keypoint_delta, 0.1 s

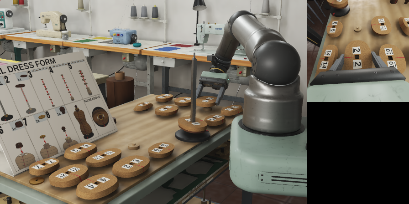R 212 443 1577, -37 71 -60, -85 0 52, 80. Base. Camera 492, 0 27 96, 100 1 0

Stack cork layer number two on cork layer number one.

R494461490499499503509498489
